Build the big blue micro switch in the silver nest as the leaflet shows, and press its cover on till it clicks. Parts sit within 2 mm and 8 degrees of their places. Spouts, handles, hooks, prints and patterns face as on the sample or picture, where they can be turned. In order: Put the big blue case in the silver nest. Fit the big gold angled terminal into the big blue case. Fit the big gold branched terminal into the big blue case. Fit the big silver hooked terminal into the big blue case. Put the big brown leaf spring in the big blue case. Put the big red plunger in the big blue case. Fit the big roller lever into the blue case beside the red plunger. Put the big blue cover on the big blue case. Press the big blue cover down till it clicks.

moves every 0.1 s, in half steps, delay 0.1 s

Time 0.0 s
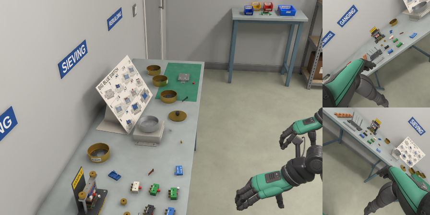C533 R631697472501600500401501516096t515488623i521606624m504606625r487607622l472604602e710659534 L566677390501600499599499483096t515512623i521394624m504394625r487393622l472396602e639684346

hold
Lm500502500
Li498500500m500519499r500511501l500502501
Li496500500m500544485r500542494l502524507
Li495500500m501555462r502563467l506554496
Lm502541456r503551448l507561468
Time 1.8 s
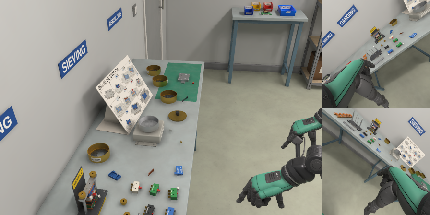C533 R631697472501600500401501516071t515488623i516605624m506544580r490540572l478538569e710659534 L566677390501600499599499483072t515512623i515394624m506456575r490461567l479461560e639684346

Rm500500496r500500498l501500498
Rm500500497r500500498l500500498
Rl500500498
Rr500500498l500500498
Rr500500498
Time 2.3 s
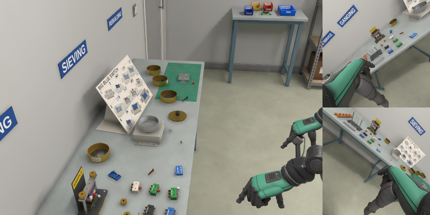C533 R631697472501600500401501516072t515488623i515605624m506544575r490539568l479539561e710659534 L566677390501600499599499483072t515512623i515394624m506456575r490460566l479461560e639684346

hold
Rr500501499
Rr500501499
hold
L496502486t500494501i500505501
L487508463500502500500t500489501i500511501
L478516431500504500500t500488501i500512501
L468520402502506501500t500487500i500512500
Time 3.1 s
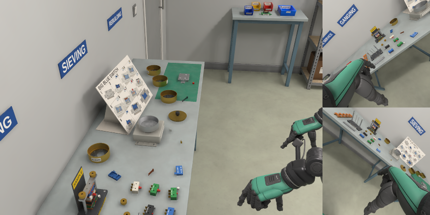C533 R631697472501600500401501516072t515488623i515605624m506544575r490540567l479539560e710659534 L565677387501600499598499482063t515506624i516401625m506456575r490460566l479461560e640685344

L464524385500508503500t500491501i500509501m500500499r500500499l500500499
L463526381500508503500t501473499i501527499m500500497r500500497l500500498
L463526384499508502500t500495500i500504500m500501500r500500499l501500500
L461524385499508502500t499504499i499494499m500500501r500500501
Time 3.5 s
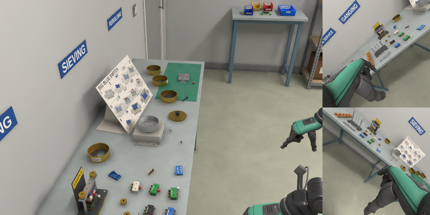C533 R631697472501600500401501516072t515488623i515605624m506544575r490540567l479539560e710659534 L558682365500600500597500477037t515490625i516418626m506456574r490460565l478461559e643685333

L461524385499506502500t499512500i499487500l500500501
L463526384502506501500
L463526384502506501500
L463524384500508503500
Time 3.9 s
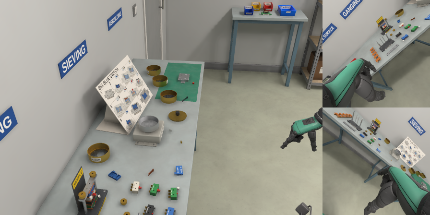C533 R631697472501600500401501516072t515488623i515605624m506544575r490540567l479539560e710659534 L549687341499600500596501472043t515493625i515413625m506456574r490460566l478461560e644682325

L463524384499508502500
L463524384499506502500
L467522400499506502500
L476518424
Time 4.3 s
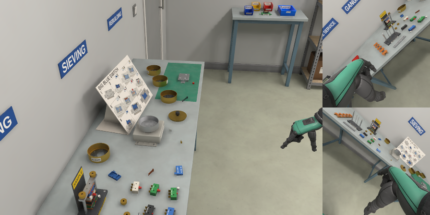C533 R631697472501600500401501516072t515488623i515605624m506544575r490540567l479539560e710659534 L541693317499600501594502467044t515494625i515413625m506456575r490460566l478461560e641673320

L485510453499502502500
hold
L497498497
L499500502497500500500
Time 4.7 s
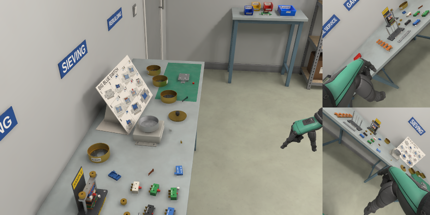C533 R631697472501600500401501516072t515488623i515605624m506544575r490540567l479539560e710659534 L538695306498600502593503465044t515494625i515413625m506456575r490460566l478461560e638664320

hold
hold
B501499500
B504497499
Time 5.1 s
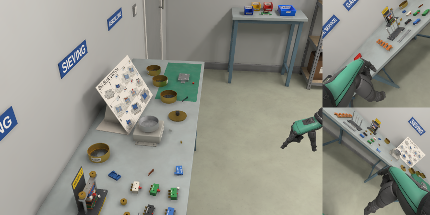C533 R631697472501600500401501516072t515488623i515605624m506544575r490540567l479539560e710659534 L537695306498600501593502464044t515494625i515413625m506456575r490460566l478461560e638664320

L502498501 B508493497
B512489495
B516486494
B520483493
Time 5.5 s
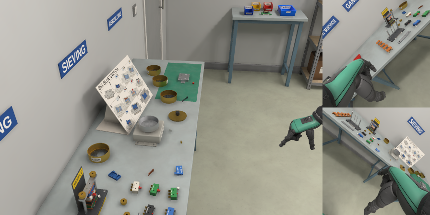C533 R629697475501600500401501517072t515488623i515605624m506544575r490540567l479539560e708659537 L535695310498600501593503464044t515494625i515413625m506456575r490460566l478461560e635664323

B523479491
B526476490
B529473489
B532471488
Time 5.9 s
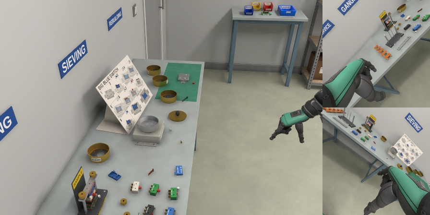C533 R623697487501600500402501519072t515488623i515605624m506544575r490540567l479539560e704659547 L524695324498600501592502462044t515494625i515413625m506456575r490460566l478461560e625664335

B535468487
B538466486
B540464485
L499500502 B541463484
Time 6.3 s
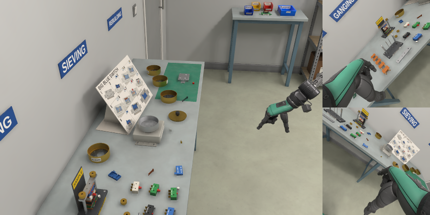C533 R614697506501600500403501523072t515488623i515605624m506544575r490540567l479539560e697659562 L510695347498600501591502458044t515494625i515413625m506456575r490460566l478461560e611664354

B542461484
B544460483
B544459483
B545459483
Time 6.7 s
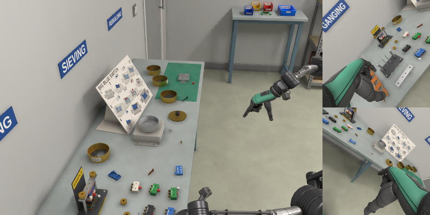C533 R604697530501600500404501527072t515488623i515605624m506544575r490540567l479539560e690659582 L492695376498600501589502454044t515494625i515413625m506456575r490460566l478461560e594664378

B545459483
B545460483
B543461484
B542462484
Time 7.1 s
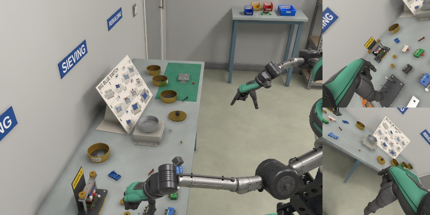C533 R595697556501600500405501532072t515488623i515605624m506544575r490540567l479539560e683659603 L475695407498600501586502449044t515494625i515413625m506456575r490460566l478461560e577664404

B541463484
B539464485
B537466486
B535468487
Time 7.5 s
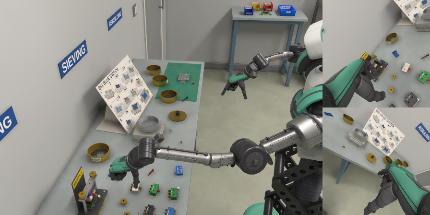C533 R587697579501600500407501536072t515488623i515605624m506544575r490540567l479539560e678659623 L461695437498600501584502446044t515494625i515413625m506456575r490460566l478461560e563664429

B532471488
B529474489
B526477490
B523480491
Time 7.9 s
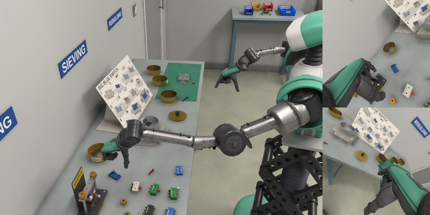C533 R582697599501600499408501540072t515488623i515605624m506544575r490540567l479539560e674659639 L451695461498600501582502443044t515494625i515413625m506456575r490460566l478461560e552664449

B519483493
B515486494
B512489496
B508493497
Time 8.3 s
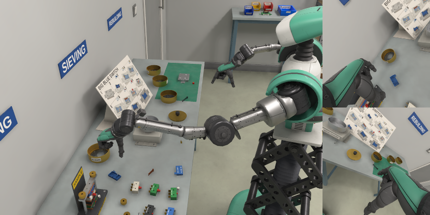C533 R580697610501600499409501542072t515488623i515605624m506544575r490540567l479539560e672659648 L446695475498600501581502441044t515494625i515413625m506456575r490460566l478461560e546664461

hold
hold
hold
hold
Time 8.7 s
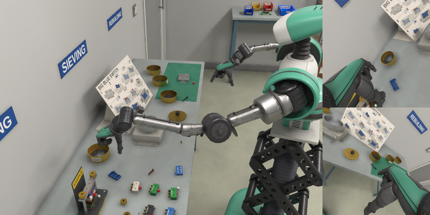C533 R579697613501600499409501542072t515488623i515605624m506544575r490540567l479539560e672659651 L444695479498600501580502440044t515494625i515413625m506456575r490460566l478461560e545664464

hold
hold
hold
hold
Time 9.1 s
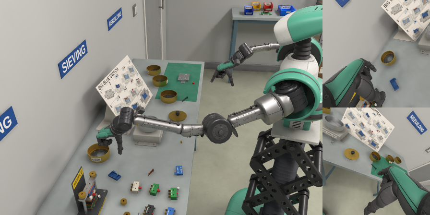C533 R579697613501600500409501542072t515488623i515605624m506544575r490540567l479539560e672659651 L445695478498600501580502440044t515494625i515413625m506456575r490460566l478461560e545664464

hold
hold
hold
L499518502
